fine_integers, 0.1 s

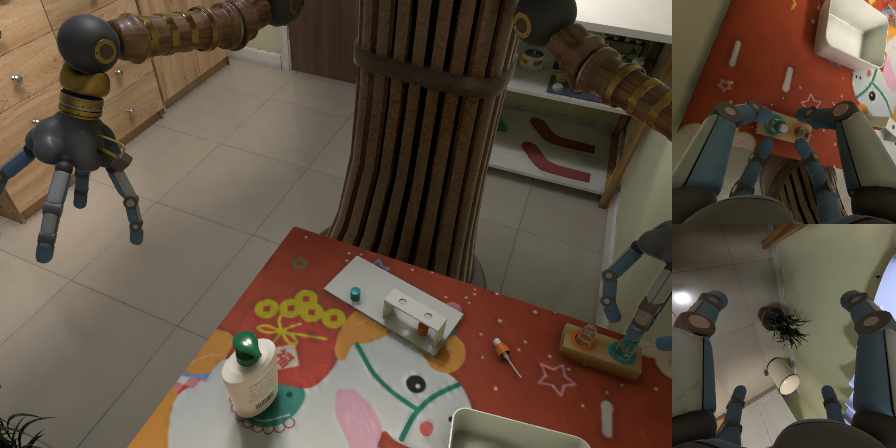R 707 -299 200, 50 -5 -87, 54 -76 35, 195, tips 0 -110 179, 110 0 179, 0 109 179, -110 0 179. L 365 556 98, 51 -10 -85, 81 -26 52, 54, tips 0 36 179, 37 0 179, 0 -37 179, -37 0 179. Base. Camera 1004 375 762, -63 -36 -69, -50 87 0
70673,-29944,19978,26700,9619,6837,19540,0,-10969,17925,10971,2,17876,15,10926,17852,-10972,2,17876,36466,55623,9814,21628,15987,5099,5360,0,3647,17869,3660,-11,17897,27,-3673,17905,-3654,10,17887,0,0,0

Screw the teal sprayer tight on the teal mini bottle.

70682,-29944,19965,26706,9621,6847,19540,0,-10969,17928,11041,2,17927,16,10916,17877,-11039,2,17928,36770,55662,9994,21392,18912,2911,5348,0,3624,17904,3694,-9,17909,28,-3713,17941,-3594,29,17868,-13,0,1
